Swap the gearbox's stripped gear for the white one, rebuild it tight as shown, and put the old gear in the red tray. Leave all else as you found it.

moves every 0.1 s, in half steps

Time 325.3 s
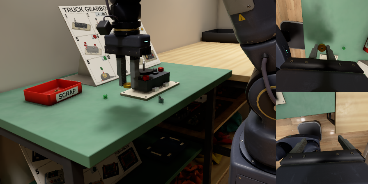C518 R596514487500600500562500578110e666460451 L493548420500600500420500560028e523459354

L524438572
L526446578
L526454583
L526466583
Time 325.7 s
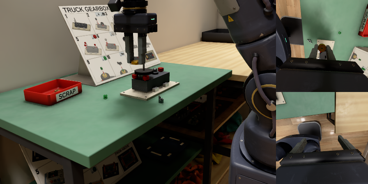C518 R596514487500600500562500578110e666461451 L499538436500600500420500560028e521460362

L528476584
L525490574
L517508552
L510516530
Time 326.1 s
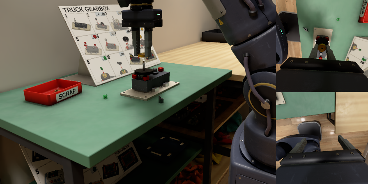C518 R596514487500600500562500578110e666461451 L503537450500600499420500560028e518463374

L506516511
L502510499
L500506497
hold
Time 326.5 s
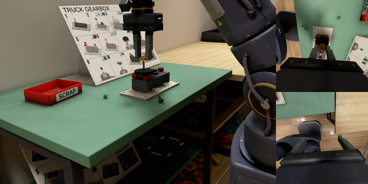C518 R596514487500600500562500578110e666461451 L503539451500600500420500560028e517463376

hold
L500498497
hold
L500500497
L500502497
L500506497
L500508497
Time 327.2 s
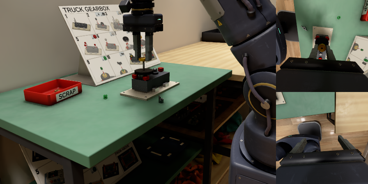C518 R596514487500600500562500578110e666461451 L503540451500600500420500560028e517464376

L502508499
L500508500
L500510500
L500510497
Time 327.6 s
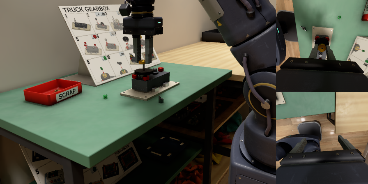C518 R596514487500600500562500578110e666461451 L503542451500600500420500560028e517464376

L500508497
L500512497
L502498499
hold
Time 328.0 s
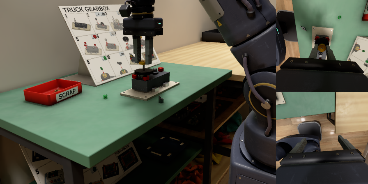C518 R596514487500600500562500578110e666460451 L503542451500600500420500560028e517464376

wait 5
L500498497
hold
L500502497
L500508497
L500512497
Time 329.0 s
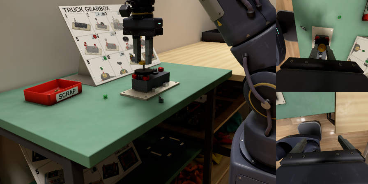C518 R596514487500600500562500578110e666460451 L503543451500600500420500560028e517464376

L502498499
L502488499
hold
hold
hold
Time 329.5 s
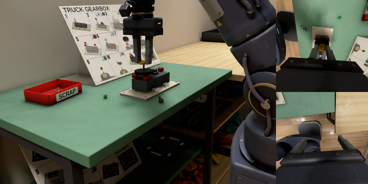C518 R596514487500600500562500578110e666461451 L503542451500600500420500560028e517464376

hold
L500500497
L500502497
L500504497
L500504497
L502504499
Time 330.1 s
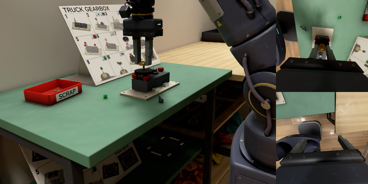C518 R596514487500600500562500578110e666461451 L503543451500600500420500560028e517464376

L502506499
L502506499
L500506497
L500504497
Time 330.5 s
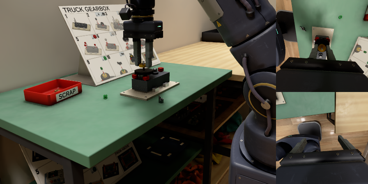C518 R596514487500600500562500578110e666461451 L503545451500600500420500560028e516464377

L502504499
L502506499
L502506499
L499504498
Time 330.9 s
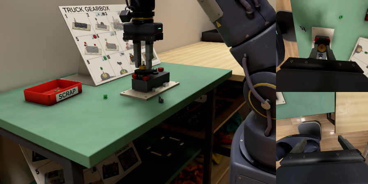C518 R596514487500600500562500578110e666461451 L503546451500600500420500560028e516465377

L499504498
L500506497
L500506497
L502504499
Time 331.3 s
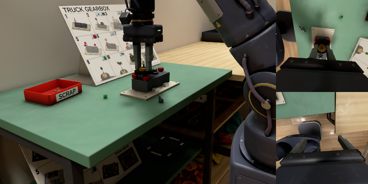C518 R596514487500600500562500578110e666461451 L503547451500600500420500560028e516465377

L502504499
L502506499
hold
hold
L502504499
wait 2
L503504498
L502504496
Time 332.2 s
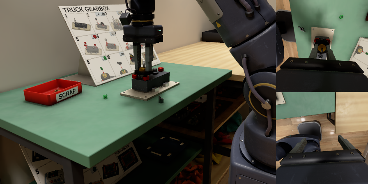C518 R596514487500600500562500578110e666461451 L503547451499600500420500560028e516465377

L500504497
L499504498
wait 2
L500504500
L500504503
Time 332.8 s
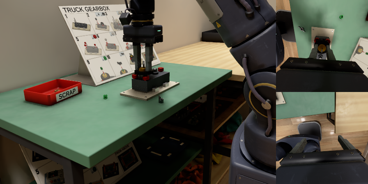C518 R596514487500600500562500578110e666460451 L503547451500600500420500560028e516465377

L501504502
L503504500
hold
L506504501
L504504499
L505504496
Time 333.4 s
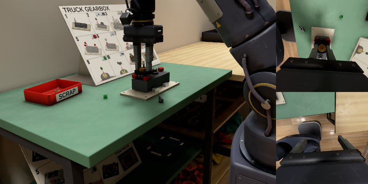C518 R596514487500600500562500578110e666460451 L503547451499600500420500559028e516465378

hold
L505504494
L502504493
L501504492
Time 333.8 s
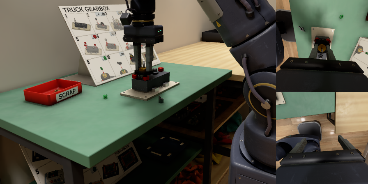C518 R596514487500600500562500578110e666461451 L503547451499600501420499560028e516465377

L500504493
L498504491
L497504492
L495504494
L492506493
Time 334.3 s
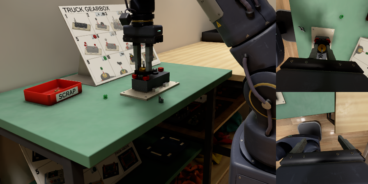C518 R597514487500600500562500578110e666461451 L503547451500600501420500560028e516465377

hold
L492506496
L490506497
L490504497
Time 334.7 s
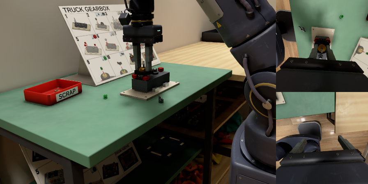C518 R597514487500600500562500578110e666460451 L503547451501600500420501560028e515465377

L490504500
L493506500
L494504499501500502500
L497504500
L500504497
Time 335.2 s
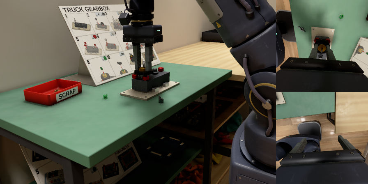C518 R596514487500600500562500578110e666461451 L503547451501600500420501560028e515465377

L503504498
hold
L505504496
hold
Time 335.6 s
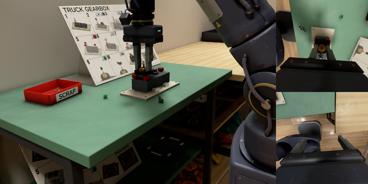C518 R596514487500600500562500578110e666461451 L503547451500600500420500560028e516465377

hold
L504504499
hold
L507506500
hold
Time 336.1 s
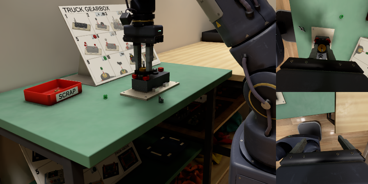C518 R596514487500600500562500578110e666460451 L503547451499600500420500560028e516465377

L509504498
L512504499
hold
L515504496
L502498499500500500500
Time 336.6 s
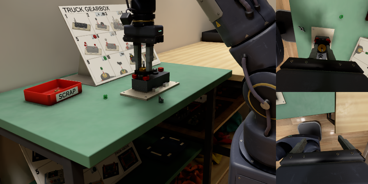C518 R596514487500600500562500578110e666461451 L503547451499600501420499560028e516464377

hold
hold
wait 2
L503500498500500500510
hold
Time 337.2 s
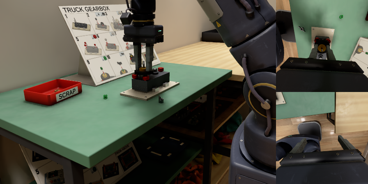C518 R596514487500600500562500578110e666461451 L503547451499600500420499560028e516465377

hold
hold
L502498499
hold
